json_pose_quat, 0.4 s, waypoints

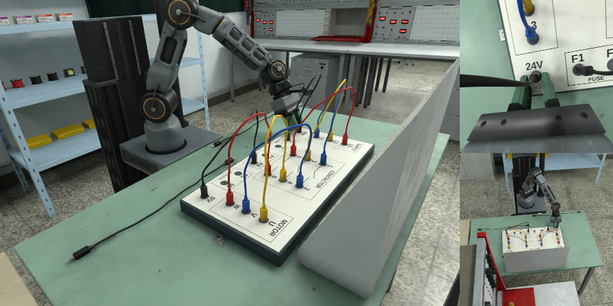R 479 230 57, 48 0 -88, 0 -100 0, 22. Base. Camera 906 -589 431, -59 66 -46, 76 64 -5
{"arm": {"position": [0.479, 0.230, 0.057], "rotation": [0.001, 0.969, -0.002, 0.247], "gripper": 0.022}, "base": [0.000, 0.000, 0.000]}

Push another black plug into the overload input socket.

{"arm": {"position": [0.423, 0.216, 0.131], "rotation": [-0.014, 0.983, 0.157, 0.097]}}
